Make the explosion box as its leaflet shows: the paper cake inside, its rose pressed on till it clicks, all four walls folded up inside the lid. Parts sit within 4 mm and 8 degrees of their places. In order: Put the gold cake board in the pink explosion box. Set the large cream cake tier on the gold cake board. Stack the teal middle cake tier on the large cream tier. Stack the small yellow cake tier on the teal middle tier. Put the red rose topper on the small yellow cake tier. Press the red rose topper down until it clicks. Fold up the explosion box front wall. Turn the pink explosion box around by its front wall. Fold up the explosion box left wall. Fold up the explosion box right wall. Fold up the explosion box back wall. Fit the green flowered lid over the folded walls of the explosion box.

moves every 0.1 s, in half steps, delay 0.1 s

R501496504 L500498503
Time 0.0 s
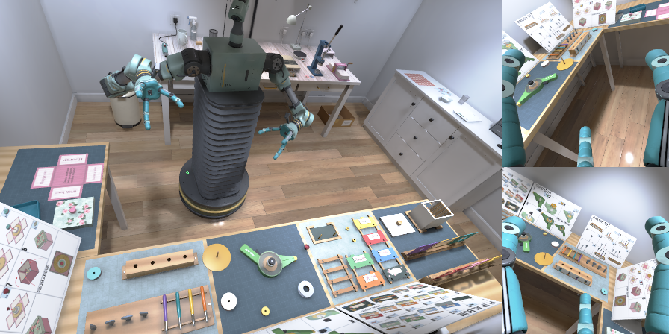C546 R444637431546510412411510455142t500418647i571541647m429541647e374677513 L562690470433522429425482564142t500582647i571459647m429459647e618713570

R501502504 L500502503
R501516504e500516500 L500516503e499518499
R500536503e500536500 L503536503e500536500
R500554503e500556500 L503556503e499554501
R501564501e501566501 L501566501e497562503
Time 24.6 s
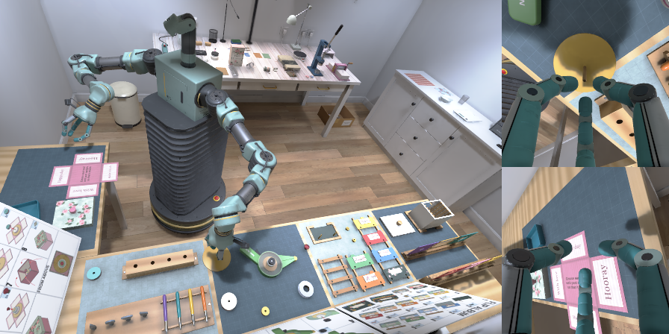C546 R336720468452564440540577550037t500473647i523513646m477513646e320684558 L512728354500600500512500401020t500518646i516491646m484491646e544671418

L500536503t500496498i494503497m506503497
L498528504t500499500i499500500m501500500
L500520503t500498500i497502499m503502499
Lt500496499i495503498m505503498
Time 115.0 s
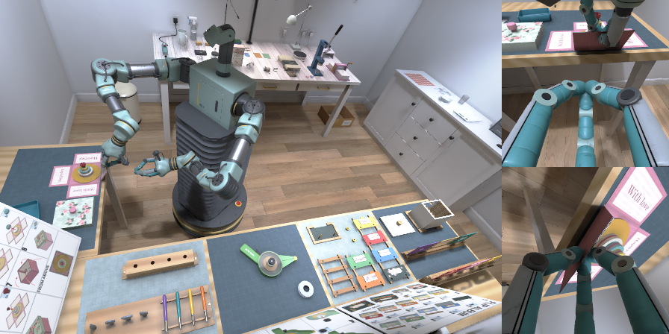C546 R378733444454587485417451473000t500488646i505501647m494501647e370658509 L414737443406528481469452582000t500508647i506496647m493497647e511694405

R472488520527456449500 Lm505503497
R469488523530450443500
R469488523529444449500t500511494
R470490524525436459500
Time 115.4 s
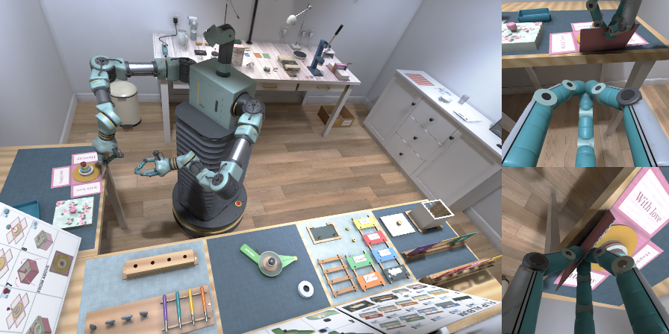C546 R375732447478597491416477452000t500488646i505502647m494501647e366660518 L414737443406528481469452582000t500508647i506496647m493497646e511694405

R473492527518426473500
R473494530511420485500
R473496530506414495500
R472496526501412499500
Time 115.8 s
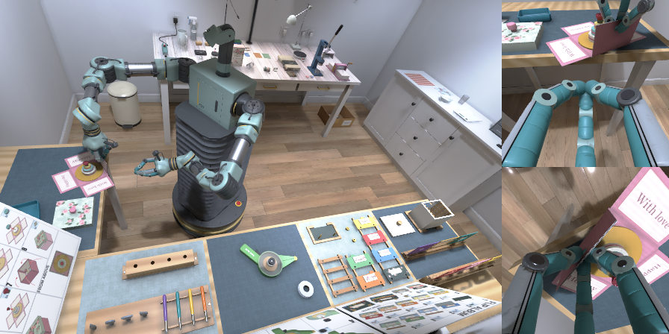C546 R370731452499600499441499419000t500488646i505502647m494501647e364664523 L413737443406528481469452582000t500508647i506496647m493497646e511694405

R471496521500412500500
R468498515501412501500
R467498511501412501500
R467498505501412501500 Lt500496498
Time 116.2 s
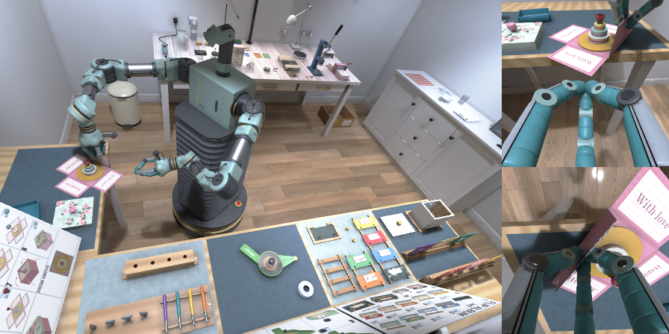C546 R366731455500600499478499402000t500488646i505502647m494501647e363666526 L413737443406528481469452582000t500508647i506496647m493497646e511694405

R469496501501412501500
R469496496499412501500
R472496490499412501500
R474496486499410501500
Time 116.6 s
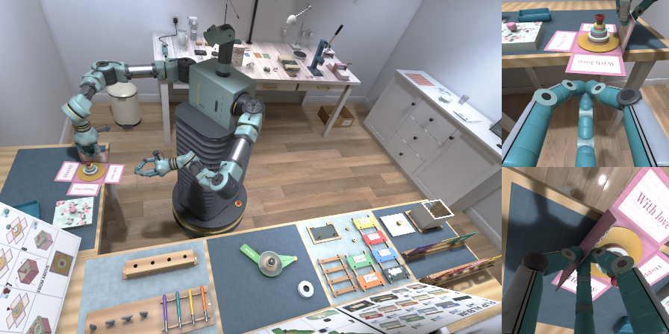C546 R360731455500600499530499405000t500488646i505502647m494501647e363670526 L413737443406528481469452582000t500508647i506496647m493497646e511694405

R475498482501410501500
R477498478501410501500
R481496474501412501500
R486498472500412503500
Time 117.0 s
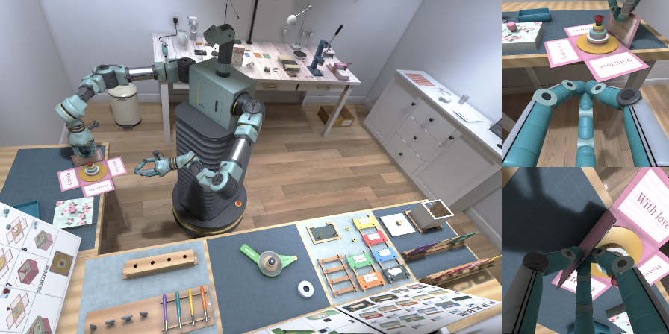C546 R356731452500600499567500425000t500488646i505502647m494501647e364672523 L413737443406528481469452582000t500508647i506496647m493497646e511694405

R490496468499412501500
R495496467499412501500
R498496464501412501500
R502498463501412501500
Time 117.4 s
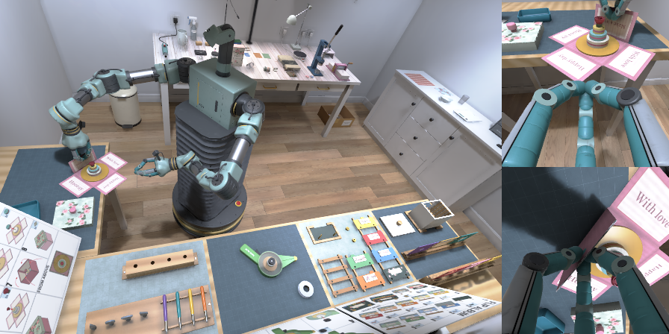C546 R354731447500600499595500469000t500488646i505501647m494501647e368675516 L413737443406528481469452582000t500508647i506496647m493497646e511694405

R509496462500414503500
R512496465499418501500
R513496472499434501500
R509496481500450500500
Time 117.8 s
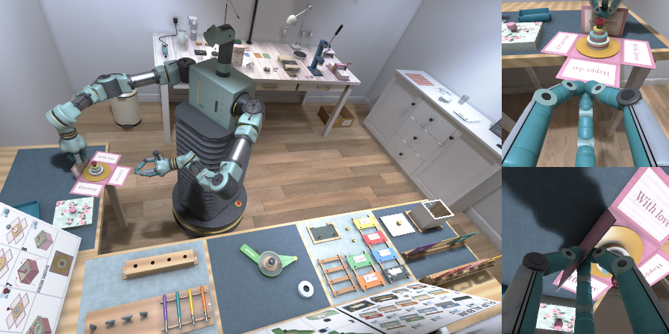C546 R354731441500600499599500514000t500488646i505501647m494501647e371677509 L413737443406528481469452582000t500508647i506496647m493497646e511694405

R506498489501470501500
hold
R503498500499494501500
hold
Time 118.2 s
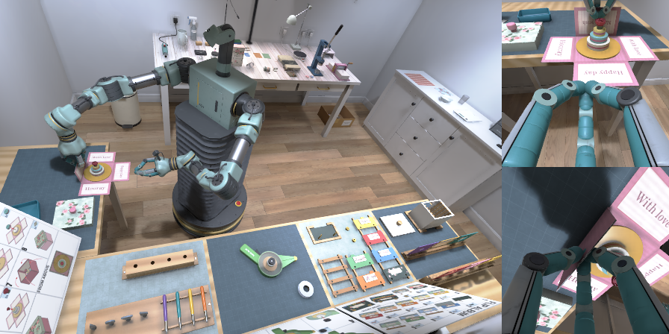C546 R355731439500600500595500531000t500488646i505501647m494501647e373677507 L414737443406528481469452582000t500508647i506496647m493497646e511694405

hold
hold
R503496500500496500500
R501496499500494500500t500508496i486493491m514494491
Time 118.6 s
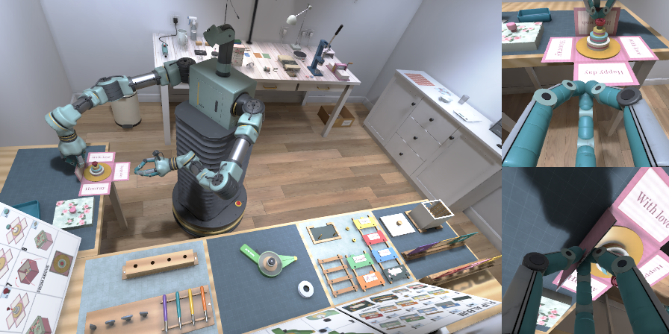C546 R355731439500600499595501532000t500488646i505502647m494501647e372677508 L414737443406528481469452582000t500508647i506496647m493497646e511694405

R496498496500492500500t500503499i495498498m505498498
R492498494500494500500t500499500i501500500m499500500
R486500494t500498500i502501500m498501500
R485500495t500497499i503501499m498501499
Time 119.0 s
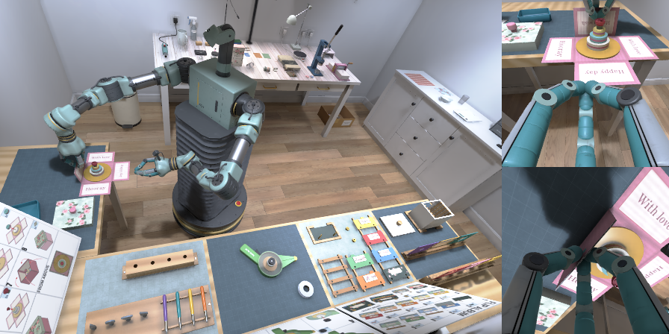C546 R354732438500600499594500535001t500487646i506502647m493501648e373677507 L414737443406528481469452582000t500508647i506496647m493497646e511694405

R482500495t500497499i504502499m497502499
R480500496t500488500i515509500m488508500
R486500496t500485501i517511500m485511500
R492498500t500489501i512508500
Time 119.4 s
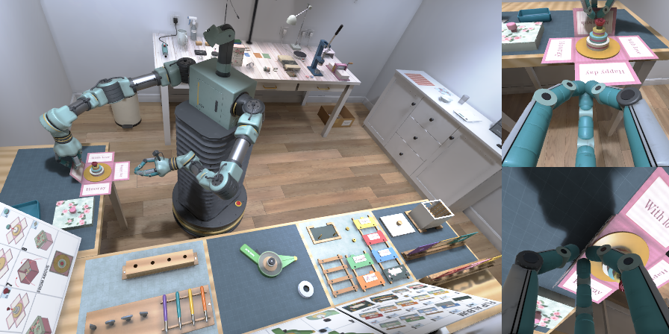C546 R351732437500600499594500535013t500481646i511505646m488504647e375677504 L413737443406528481469452582000t500508647i506496647m493497646e511694405

R497498500t500497500
Rt500502500
hold
hold
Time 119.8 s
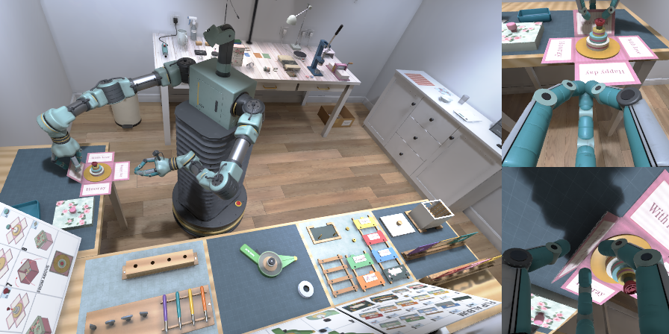C546 R350732436500600499593500535039t500471647i523513646m477513647e376677503 L414737443406528481469452582000t500508647i506496647m493497646e511694405

R503496503
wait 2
R503486503500498500500 L494494508
R503472503500494500500 L486488518
R507454505500490500500 L470480532500498503500
R514442506500488500500t500504500i497498500m504498500 L458476546500496503500i496503497
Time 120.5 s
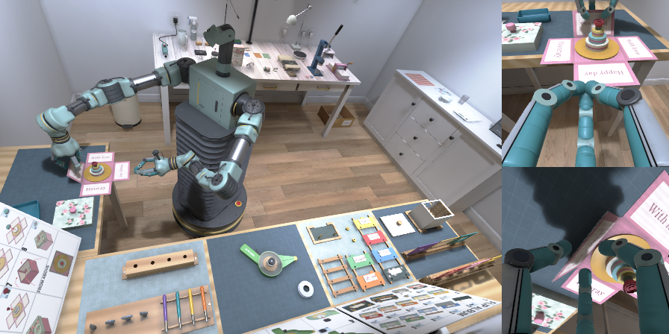C546 R349731436500600500593500536038t500473647i523513646m476513647e376676502 L413736444406528481469452582000t500508646i506496647m493497646e510694405

R532442512500486500500t500505500i496498500m505498500 L449476560500494503500
R550452514500484500500t500505500i496498500m505498500 L444482567500492503500
R563466519500482500500t500505500i496498500m505497500 L443490571500492503500m504503498
R566480519500482500500t500505500i496498500m505497500 L444498569498492504500
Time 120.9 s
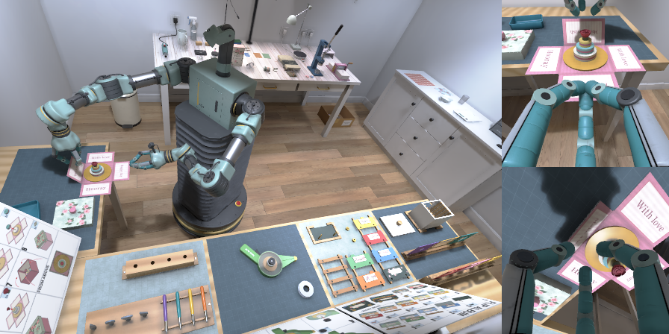C546 R353723437500600499590500543029t500477647i520511646m480511647e374673505 L405733451406527478468451581000t500508646i506496647m493497646e500698410

R563490519501482499500t500505500i496498500m505497500 L446502568
R556498517501482499500t500505500i496498500m505497500 L450504564498494504500e433532560
R549500515501482499500t500505500i496498500m505497500 L459502553499494501500
R542500513501482499500t500505500i496498500m505497500 L471502540
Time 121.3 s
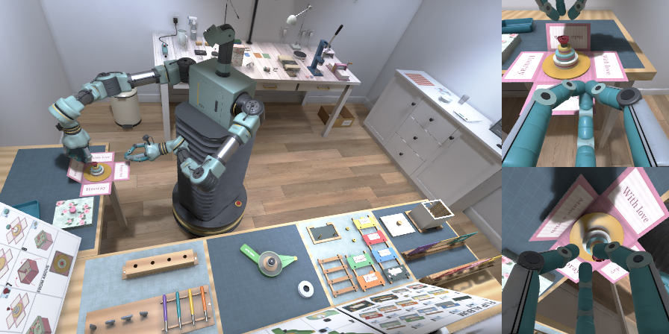C546 R362721440500600499586500551018t500484647i516509646m486508647e371673509 L396734462406525475465451580000t500508646i506496647m493497647e489704420

R535500512500486500500t500505500i496498500m505497500 L485500525
R526500508500490500500t500505500i496497500m505497500
R518498505t500505500i496497500m505497499
Rt500505500i496497500m505497499
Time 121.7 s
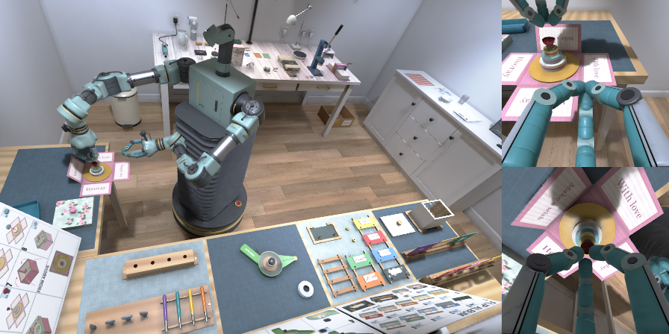C546 R368722441500600500581500559004t500491647i511506647m493504647e370674511 L393734467407525473464452580000t500508646i506496647m493497647e484707425

Rt500505500i495498500
Ri495498499
Rt500504498i497498498m504497498
Rt500506497i494496497m507495496
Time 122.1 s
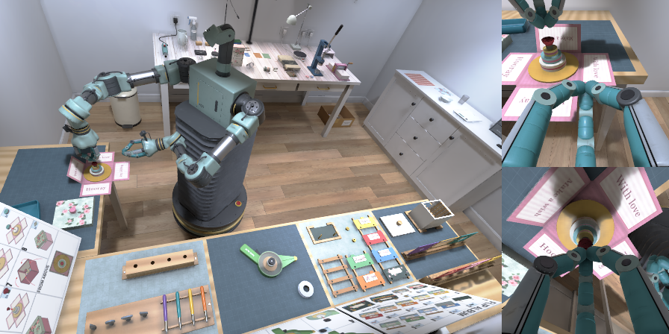C546 R368722442500600500581500559000t500494648i507504647m494504648e370674511 L392734467407525473464452580000t500508646i506496647m493497647e484707425

hold
Rm507495496
R504500502 L501498501500500503500
R506506500
R506514500 L491506511498500504500
R504522499 L479516524498500507500
R504526499t500505497i495497497m506496496 L460538539498500507500
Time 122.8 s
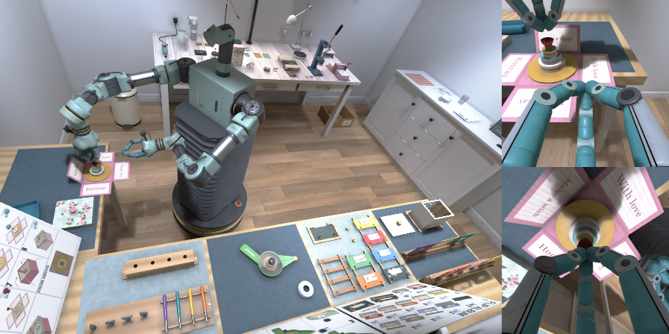C546 R369724441500600500581500559000t500494648i507504647m494504648e370676511 L391735468407523473465451580000t500508646i506496647m493497647e483708427

R503526500 L447558548497502508500
R504522502 L438574542497502508500
R504516502 L438578527498502507500
R503510500 L440560508
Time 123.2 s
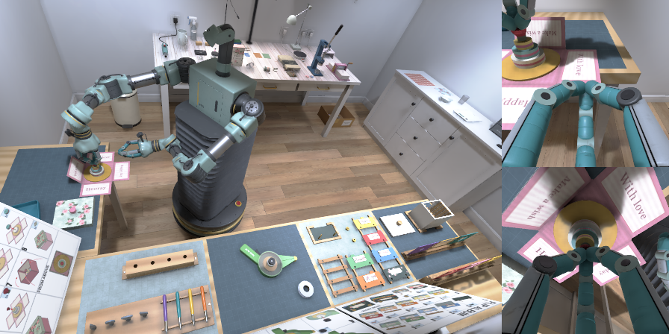C546 R369727441501600500581500559000t500494647i507504647m494504647e370678511 L383744474406519473467451581000t500508646i506496647m493497647e478712434

R503512500t500511494i487492492m514491491 L445530493500500503500
Rt500523485i473484478m528483477 L457492485500500500500
Rt500533475i463479462m538477460 L473456479502500496500
Rt500532475i463479462 L490428471503500492500
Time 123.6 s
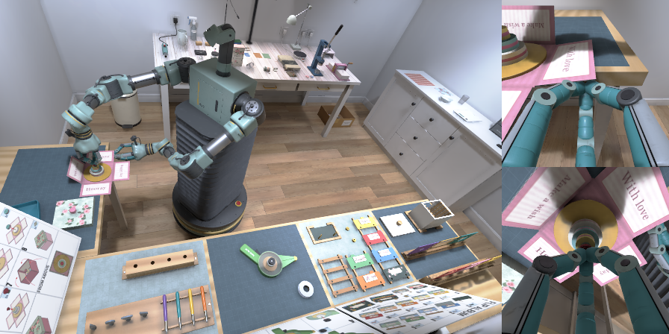C546 R369728441500600499581500559000t500495646i506503646m496504646e371678511 L375748474405518473468451581000t500508646i505496646m493497647e473712440

Rt500532475m537477460 L503414459505500485500i496502498e496424439
L514418447505500482500
L520430436505502482500t500497498
L522448432504502486500
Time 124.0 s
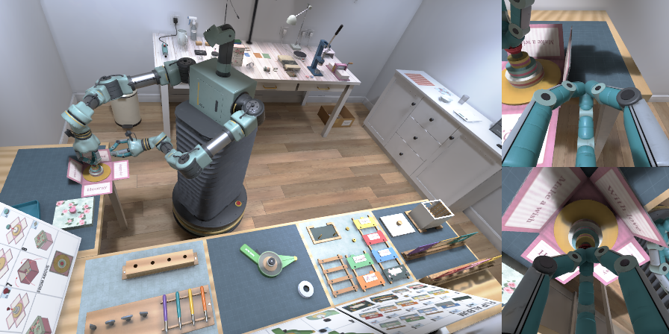C546 R368728441500600499581501559000t500495646i506503646m496504646e371679511 L376737467407526474464451579000t500508646i504495646m492497647e474701431

L520468433
L515482448
L512492468500500497500
L504494496
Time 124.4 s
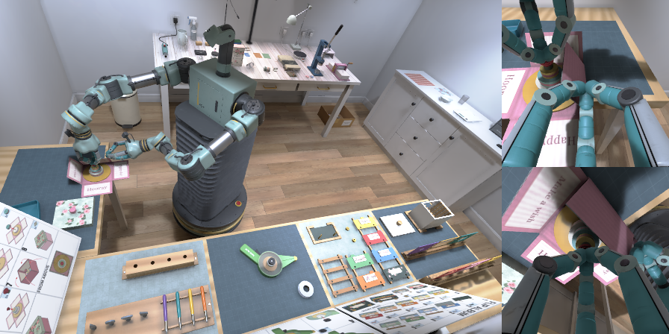C546 R368728441500600499581501559000t500495646i506503646m496504646e370679511 L378733458408530474462452579000t500508646i505496647m492497647e477695424

L496498522
L499498544
L510502556
L532498538
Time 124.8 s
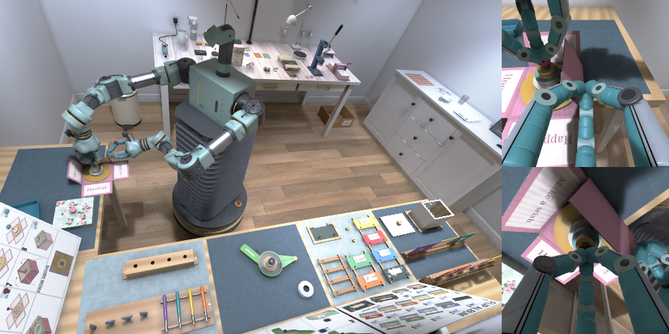C546 R368728441500600499581501559000t500495646i506503646m496504646e370679511 L378733462408530474462452579000t500508646i506496647m492497647e475696426

L556496506
L569492457
L569492413t500496498
L563492381
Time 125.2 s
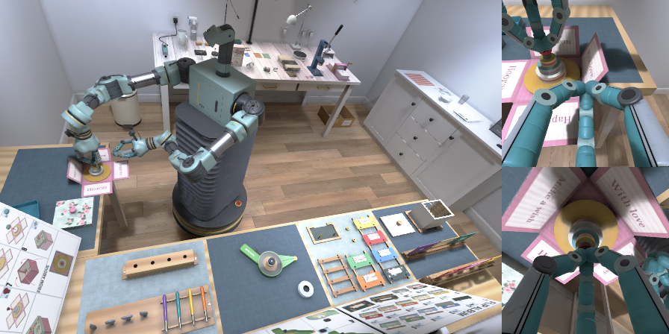C546 R368728441500600499581501559000t500495646i506503646m496504646e371679511 L385733461408531474462452579000t500508646i506496647m492497647e479698424

L556494365
L551498362
L545500365
L537500380
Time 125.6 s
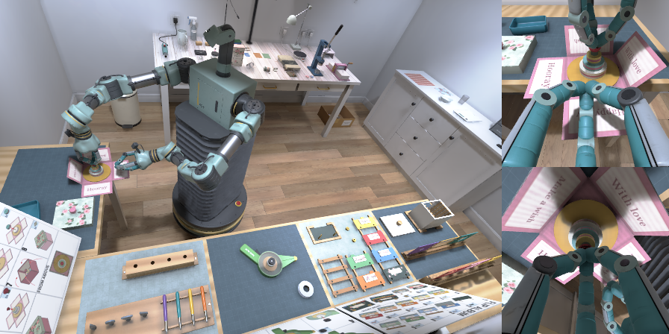C546 R369728441500600499581501559000t500495646i506503646m496504646e370679511 L394733439408530474462452579000t500508646i506496647m492497647e496690409

L530502405
L519500437
Lm505503497
hold
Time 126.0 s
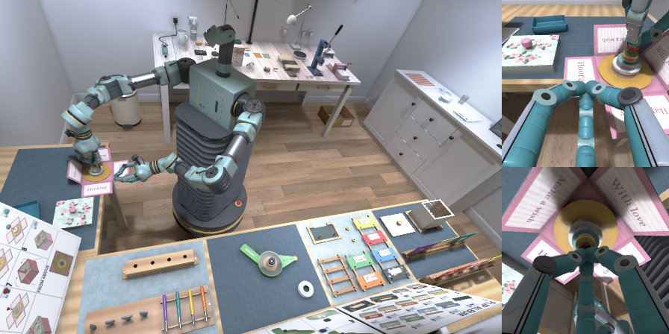C546 R369728441500600499581501559000t500495646i506503646m496504646e370679511 L398733427408530474462452579000t500508646i506496647m492497647e503686405

hold
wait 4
L499500501
hold
hold
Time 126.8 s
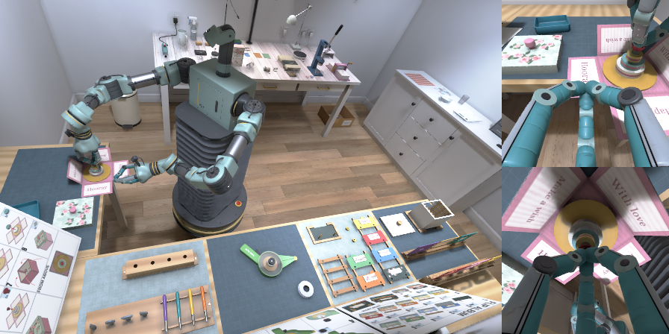C546 R369728441500600499581501559000t500495646i506503646m496504646e370679511 L398733426408530474462452579000t500508646i506496647m493497647e504686404

hold
L503500500
L505510493498496504500
L506526483498492507500
L506554473495484513500
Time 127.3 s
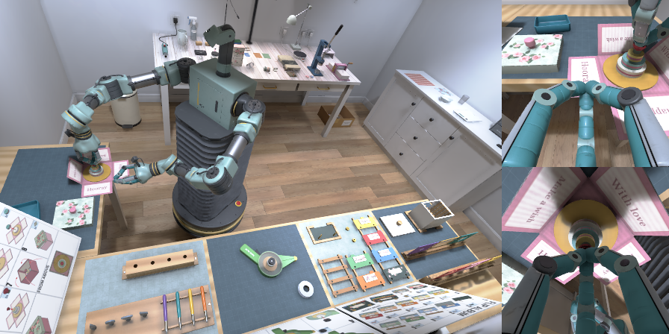C546 R369728441500600499581501559000t500495646i506503646m496504646e370679511 L398734425408530473462452579000t500508646i506496647m493497647e504686405

L500578470494478517500e498594537
L486588475492478518500
L470580479494480517500
L458548484495486513500
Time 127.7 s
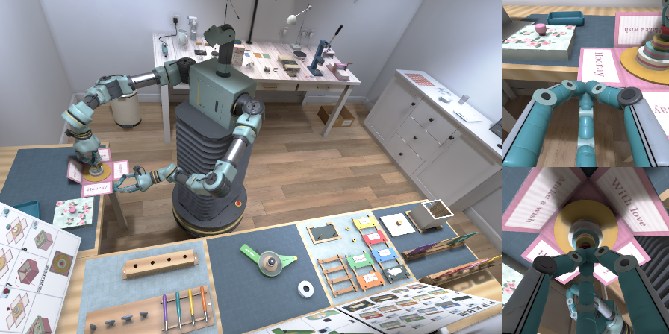C546 R369728441500600499581501559000t500495646i506503646m496504646e370678511 L396747420410520462457451576000t500508646i506496647m493497647e503702411

L457512488
L463468498500496500500t500492496i491505494m509505494
L474438510505498493500t500496499i496502498m505503498
L480418529508498488500
